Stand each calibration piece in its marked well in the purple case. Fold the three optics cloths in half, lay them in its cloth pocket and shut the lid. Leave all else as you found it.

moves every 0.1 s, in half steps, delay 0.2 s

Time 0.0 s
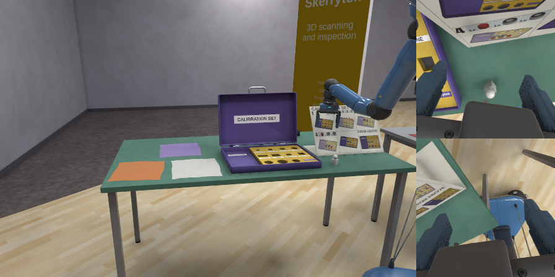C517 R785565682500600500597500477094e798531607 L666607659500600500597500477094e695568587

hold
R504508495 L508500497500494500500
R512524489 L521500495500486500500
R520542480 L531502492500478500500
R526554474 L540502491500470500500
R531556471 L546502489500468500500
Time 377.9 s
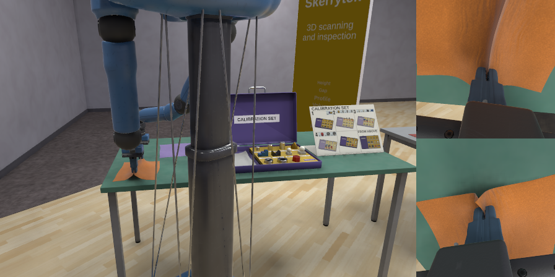C517 R406641634499600500600501505002e471560593 L409641585500600500600500506002e427574508

R494466509500496500500 L500464510
R494466509500496500500 L498466511500496500500
R494466512502496499500 L499466513500496500500
R492464513502496499500 L500464514500496500500
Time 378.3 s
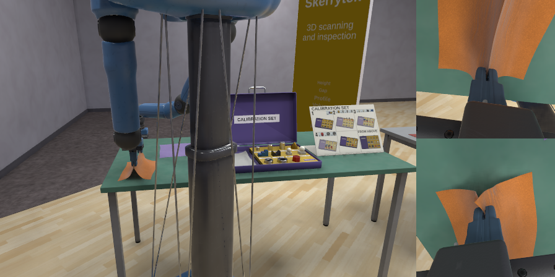C517 R405633635500600500600500508002e472560594 L409633587500600500600500507002e427574509

R494466512499496498500 L499466513500496500500
R492466513500496500500 L499466513500496500500
R492468513500496500500 L499468513500496500500
R495472511500496500500 L501470512500496500500
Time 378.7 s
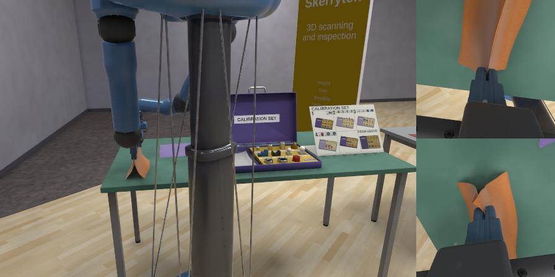C517 R404625638501600500599499510002e470558595 L409625590500600501599500510002e426574512

R496476508500496500500 L501478509497496500500
R497482507 L500484507
R498490504 L500490503
hold
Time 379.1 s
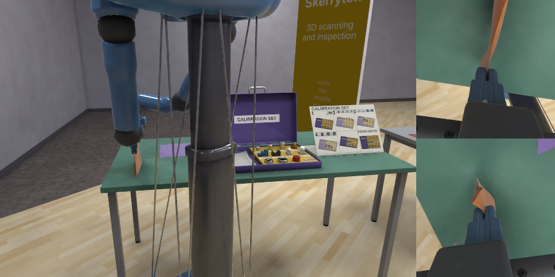C517 R402619641500600500599500513002e469557597 L409619593500600499599500513002e425573515

L500500500
hold
hold
hold
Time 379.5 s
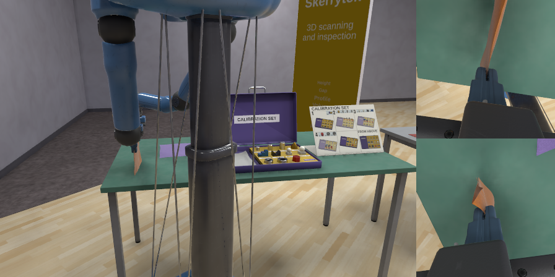C517 R402619641501600500599499513002e468557597 L409618593500600499599500513002e425573516

hold
hold
hold
hold
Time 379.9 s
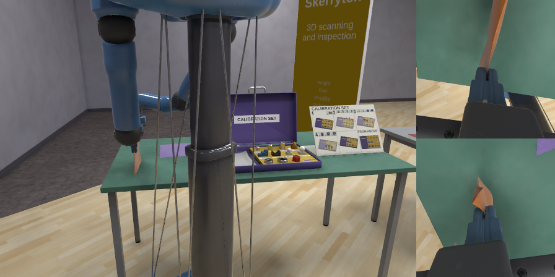C517 R402619641501600500599499513002e468557597 L409618593500600499599500513002e425573516

hold
hold
B499498500
B496493500
B493488500
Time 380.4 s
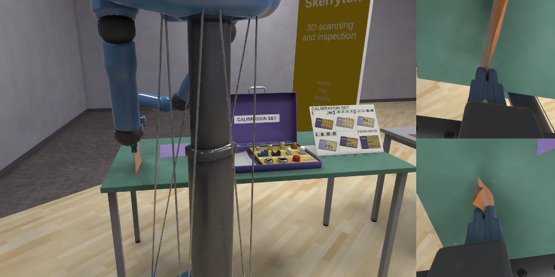C517 R402619641501600500599499513002e468557597 L409618593500600499599500513002e425573516

B490484500
L506498501501500502500 B488480500
L504498499 B486475500
B484471500
